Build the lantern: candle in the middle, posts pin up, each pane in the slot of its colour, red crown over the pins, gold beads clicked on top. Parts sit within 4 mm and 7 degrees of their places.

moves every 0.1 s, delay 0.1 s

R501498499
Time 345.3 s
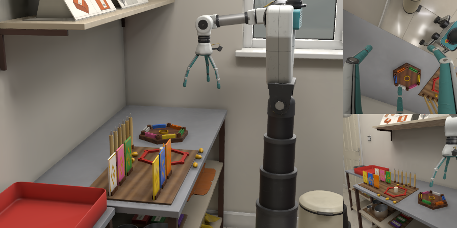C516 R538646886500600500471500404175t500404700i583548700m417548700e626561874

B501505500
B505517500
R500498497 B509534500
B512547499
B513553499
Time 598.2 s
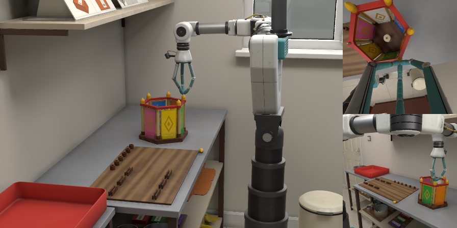C516 R513652868500600500581499558000t500495699i505503698m495503698e600574851

R501516499t500504499
R502516499t500506499i492495497m508494497
R502514500t500509498i489492496m512492496
R502507501499500499500t500511497i485490495m516489495
R502500501t500514496i482488494m518487494
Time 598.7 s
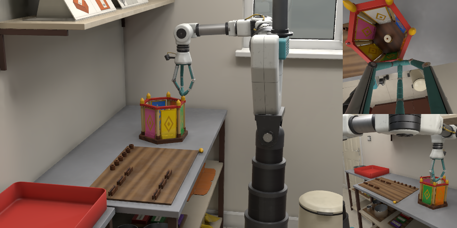C516 R512653867499600501581500558000t500496699i505503697m495503697e600574851

R502498501t500516494i481487493
R502499500t500518493i479486490m521485490
hold
Rt500502498i497498497m504498497
hold
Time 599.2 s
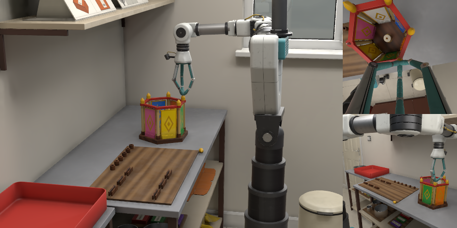C516 R512653868500600500581500558000t500496699i504502699m496502699e600574851

Rm504498497
Rt500493501i505503501m494503501
Rt500488502i510506502m489506502
R501498498t500483501i514508502m485509502
R501497498
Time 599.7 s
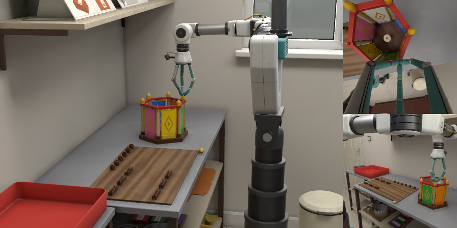C516 R512653868500600500581500558009t500489699i510505699m491505699e600574851

R501495498
R501493499
R501488498
R501481497
R503479491500503501500
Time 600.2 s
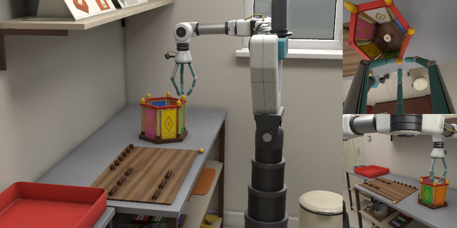C516 R513652867500600500581500558033t500477699i520511700m480512700e600574851

R505483483500508502500
R510496470500514503500
R514511456500521505500
R518525445499526506500
R520535437498529507500
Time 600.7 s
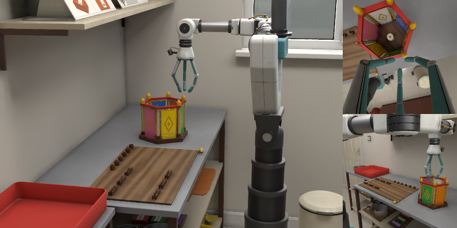C516 R515649858496600501590503544033t500477699i520511700m480512700e609576850

R521541434497531507500e533514493
R521545432496532507500e530514492
R521546432495532507500e525512493
R520546433495532508500e520509494
R516545439494531508500
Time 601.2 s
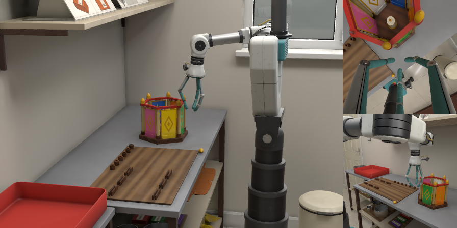C516 R523666832487599501599513502033t500477699i520511700m480512700e619580848

R509545447494530507500
R505541457494527506500
R504535463495523505500
R511530463495518504500
R519526458496515504500
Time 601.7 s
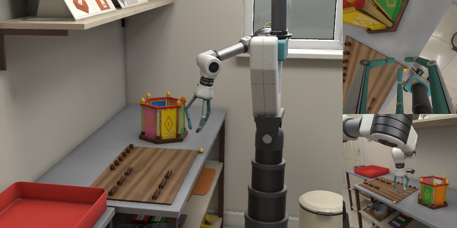C516 R526684813478598501591521464033t500477699i520511700m480512700e616581849

R522525459497512503500
R519524465497510503500
R512519476
R506512487499504501500
hold
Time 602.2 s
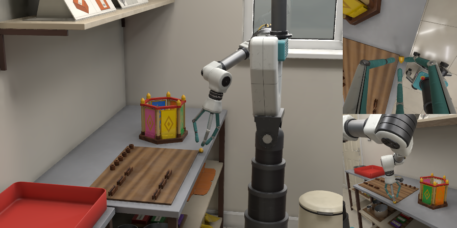C516 R532693799474597500584523450033t500477699i520511700m480512700e611583850

hold
hold
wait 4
R500500500
hold
hold
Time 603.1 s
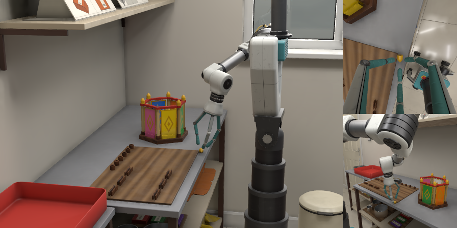C516 R532694799474597501583523449033t500477699i520511700m480512700e611583850

hold
R501499498
hold
R500500498
R498510498
R496519497
R496519497
hold
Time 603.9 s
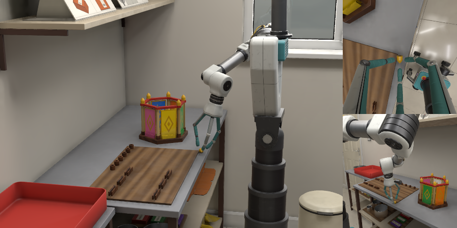C516 R532697799474597501583523449033t500477699i520511700m480512700e608583850

R499503498500500500500
hold
hold
hold
Rt500508500i493496500
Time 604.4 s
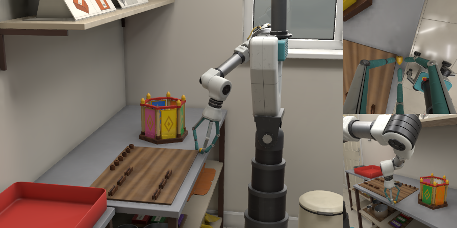C516 R531700798474597500583522449033t500477699i520511700m480512700e605584851

hold
hold
hold
Rt500503500i498499499
Ri497498498
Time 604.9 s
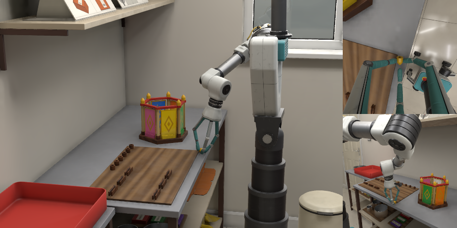C516 R531700798474597500583522449024t500484700i514508700m480512700e605584851

Rt500504500i496497498
Ri496496497
Rt500504499
Rt500503498i497495499
hold
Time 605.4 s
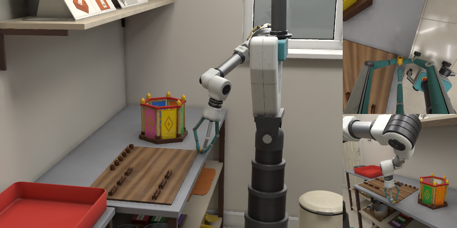C516 R531700798474597500583522449023t500485700i513508698m480512700e605584851

hold
hold
R500491499
R499484500499500500500
R496480505496502501500
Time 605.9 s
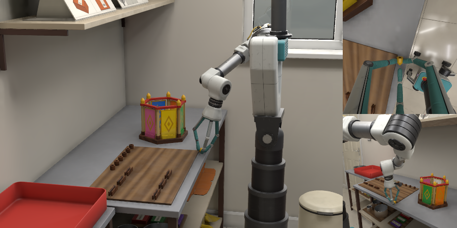C516 R531698799474597500583522449023t500485699i513508699m480512700e606584850

R493482510491506503500
R491488517482512505500
R489492520474517506500
R488496524470519507500
R486498525469520506500
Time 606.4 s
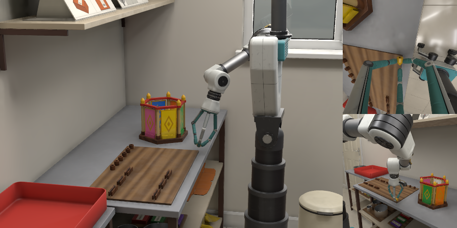C516 R528694802469594484575513435023t500485699i513508699m480512700e618582848

R484500527470519506500
R484502527470518504500
R484503527470517503500
R485504526470516501500
R485504524470515501500
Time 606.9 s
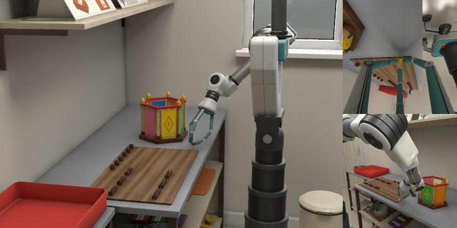C516 R520694812457577453555481418023t500485699i513508699m480512700e623583847

R486505521474513500500
R490509513483509501500
R494512506
R498511501
R501508500
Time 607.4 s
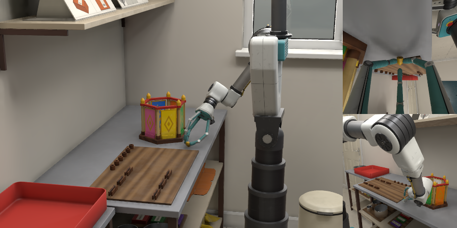C516 R516698817451564441545462420023t500485699i513508699m480512700e615585849

R503505501
R504503502
hold
hold
hold
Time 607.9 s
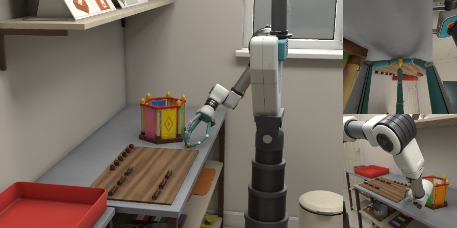C516 R517699818450564442545462419022t500485699i512509699m480512700e614586849

hold
R501500499t500499500i501499500
R502499499t500500501i501500500
R502499499t500499500m499500500
R501498498501500499500t500499500i501501500m498501500
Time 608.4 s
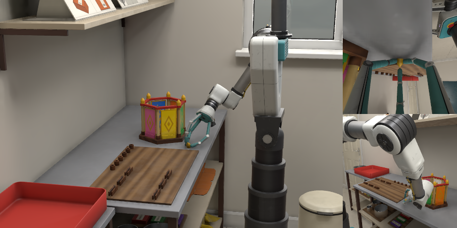C516 R517700819450564442545462419024t500484700i513509699m480512700e614586849

R500497497506499494500t500498499i502501500m497502500
R499495495513499488500t500497500i502501500m497502500
R497494495519499484500t500491500i508504500m494503500
R497494495522500482500t500491500i509504500m496502500
R497496496523500481500m498501500
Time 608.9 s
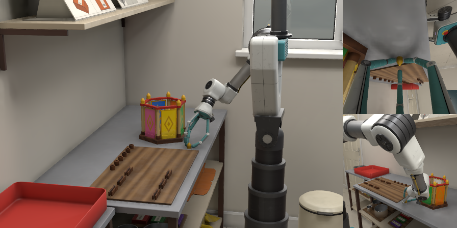C516 R518699818460577451542468415037t500477699i518512699m474515700e615585849

R497498496524500479500m502499499
R496499497525500478500i501500500e462498506
R496500497526501478500m502499500
R496501497526501479500
R496501497525501481500
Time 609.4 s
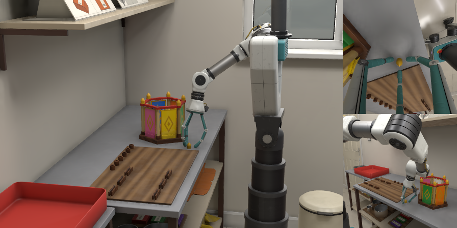C516 R518700818485597480535486407042t500473699i524514699m475514699e605583851

R496500498519501486500
hold
R500498499505500496500
hold
R501499499
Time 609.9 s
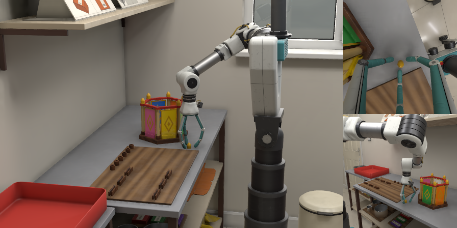C516 R518701819500600500534500406042t500473699i524514699m476514700e587583851

hold
R501499498t500503500i497498500m504498500
R501499496t500509500i492495500m509495500
R501499495t500511500i490494500m511494500
Rt500511500i490494500m511494500
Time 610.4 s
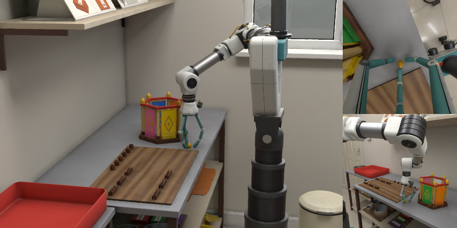C516 R518701818500600500534500406025t500481699i517510699m483510700e586583851

Rt500501500i498499499m503498499
Rt500505498i493496497m508495497
Rt500509497i487493495m513493495
Rt500512496i485492495m515492494
R501494499t500510497
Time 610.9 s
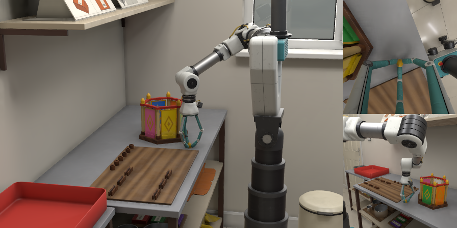C516 R518701818500600500534500406014t500486698i512507698m489506699e586583851

R501483499i487492495
R500467499
R500448498
R496434500
R490426504
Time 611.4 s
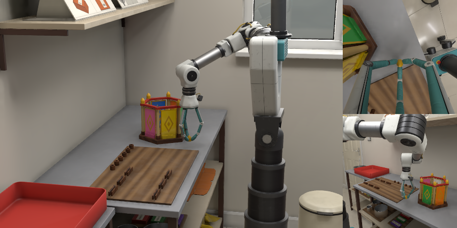C516 R518690818500600500534500406014t500486698i511507698m489506699e590581851

R479426510
R466432517e488483500
R454440523e474483499
R444449528e463482498
R441458530e457484495
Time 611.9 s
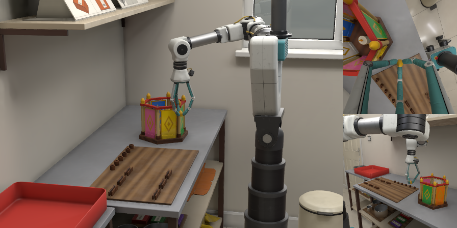C516 R503661825500600500534500406014t500486698i511507698m489506699e587574851

R442466530
R449476526
R461488520
R475497513
R488501506
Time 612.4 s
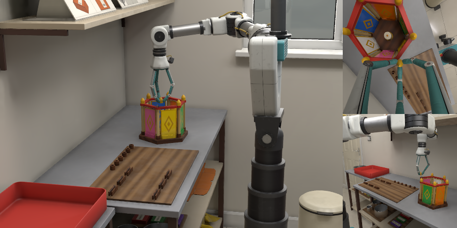C516 R484653836501600500534499406014t500486698i511507698m489506699e571570849

hold
Ri488491495m513492495
hold
hold
hold
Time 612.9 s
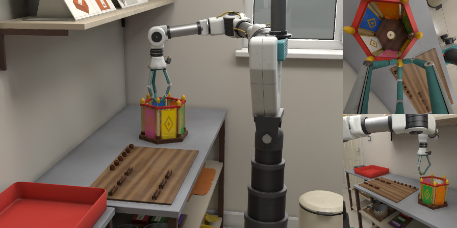C516 R483653836500600500534500406014t500486698i512507698m489506699e570570848

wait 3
R501498498499500501500
R501498498496500504500
R501498499494500505500
R502499499
R501500499
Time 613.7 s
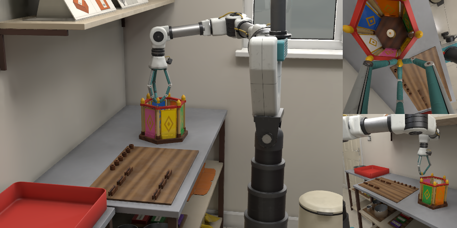C516 R483653836496600495534497406014t500486698i512507698m489506699e574571849

R500502498
R500504498
R501505499
R501506499
R501506499
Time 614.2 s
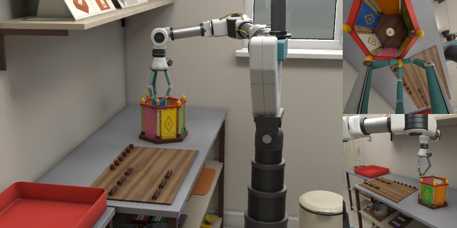C516 R483655836496600495534496406014t500486698i512507698m489506699e574572849

R501506499
R501505498
R501503498
hold
hold
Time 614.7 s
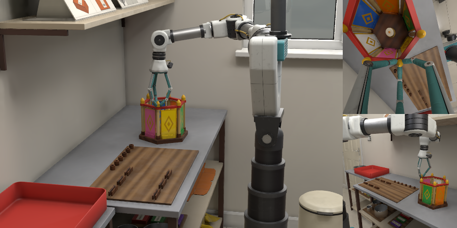C516 R483658836496600495534496406014t500486698i512507698m489506699e574573849

R501499499
hold
Rt500509497i487492495m512491495
Rt500504499i494496498m506496498
R500498499t500499500i501500500m500501500
Rm499501500
R500497498t500499500i502501500m499501500
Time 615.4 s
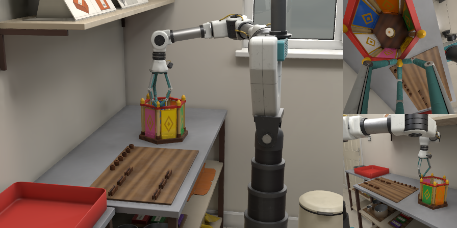C516 R483658836496600495534496406016t500485699i513507699m488507699e574573849

R501495498t500498500m498501500
R501493498i501501500m499501500
R501488498502500499500
R500482498505500497500i502501500m498501500
R499481498506500496500t500499500m497501500
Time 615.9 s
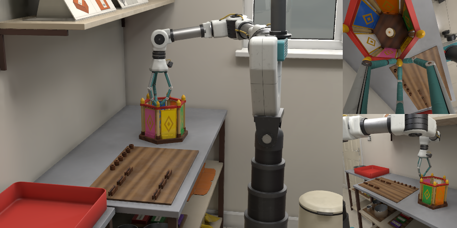C516 R483656836496600495534496406020t500482699i514508699m486508699e574572849

R500486498t500498501i502501501
hold
R501497499
Rm500501500
hold
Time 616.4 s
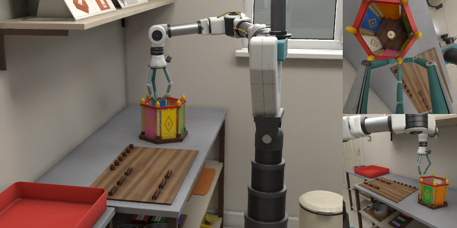C516 R483652836500600500534500406026t500480700i517510700m483509699e571570849

Rt500516499i486492498m514492499
Rt500518498i483491496m516490497
Ri486492497
hold
Rm505497498
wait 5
R500504499
R500510498
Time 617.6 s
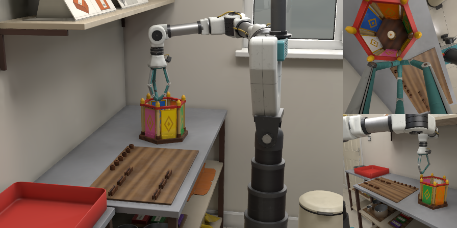C516 R483652836500600500534500406000t500494699i505503698m495503698e571570849

R500515498e497504500
R500516498t500504499i495497498m505497498e497502500
R501517500500500499500t500507498i492495496m509495496e496503499
R502515501t500510498i488492495m513493495
R502508501t500513497i484490494m517490494
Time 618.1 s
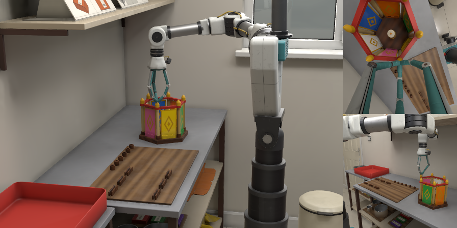C516 R482653835499600500534500406000t500495698i504503697m495503697e570570848

R503501500t500515496i481487492m519488493
R502499500t500517495i480486491m520487492
Rt500519493i479485489m521486490
Rt500503498i496497498m504497498
hold
